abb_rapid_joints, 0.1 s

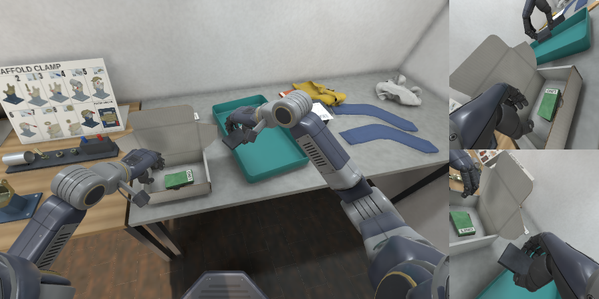R joints 29 52 -56 96 49 -74 -3, 545 -44 159, 14 8 -99, 69 71 16, 45, tips 15 17 124, 21 77 125, 5 76 125, -13 76 122, -27 73 109. L joints 92 45 -96 128 39 -64 5, 428 217 113, 24 1 -97, -89 40 -21, 31, tips 15 -24 124, 21 -70 126, 4 -70 125, -13 -70 121, -27 -72 109. Torso joints 557. Base. Head 0 50. Camera 110 0 614, 64 0 -77, 0 -100 0
T_ROB_R: MoveAbsJ [29.3,52.4,-56.3,96.1,48.8,-74.0,-2.9], vmax, fine, tool0;
T_ROB_R: g_MoveTo 44.5;
T_ROB_R: Set_thumb [14.9,17.0,124.3];
T_ROB_R: Set_index [21.3,76.7,125.4];
T_ROB_R: Set_middle [4.5,76.4,125.3];
T_ROB_R: Set_ring [-13.0,76.3,122.1];
T_ROB_R: Set_little [-27.3,73.3,108.9];
T_ROB_L: MoveAbsJ [92.0,45.2,-95.8,127.9,39.1,-63.6,4.6], vmax, fine, tool0;
T_ROB_L: g_MoveTo 31.3;
T_ROB_L: Set_thumb [15.3,-23.7,124.4];
T_ROB_L: Set_index [21.1,-69.5,125.6];
T_ROB_L: Set_middle [4.1,-70.4,125.3];
T_ROB_L: Set_ring [-12.7,-70.1,121.2];
T_ROB_L: Set_little [-27.5,-71.8,109.4];
Set_torso [557.2];
Set_base [0.0,0.0,0.0];
Set_head [-0.1,50.4];

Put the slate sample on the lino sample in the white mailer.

T_ROB_R: MoveAbsJ [27.0,45.3,-61.1,107.6,30.9,-76.1,15.8], vmax, fine, tool0;
T_ROB_R: g_MoveTo 29.2;
T_ROB_R: Set_thumb [15.1,40.8,119.2];
T_ROB_R: Set_index [20.9,64.0,123.3];
T_ROB_R: Set_middle [4.9,67.6,123.3];
T_ROB_R: Set_ring [-12.5,72.6,121.1];
T_ROB_R: Set_little [-27.2,73.2,108.9];
T_ROB_L: MoveAbsJ [97.3,53.7,-96.9,126.8,54.6,-56.0,-13.2], vmax, fine, tool0;
T_ROB_L: g_MoveTo 27.0;
T_ROB_L: Set_thumb [15.3,-24.7,124.3];
T_ROB_L: Set_index [21.1,-68.5,125.6];
T_ROB_L: Set_middle [4.1,-69.4,125.3];
T_ROB_L: Set_ring [-12.7,-69.9,121.1];
T_ROB_L: Set_little [-27.5,-71.4,109.4];
Set_base [0.2,0.0,0.0];
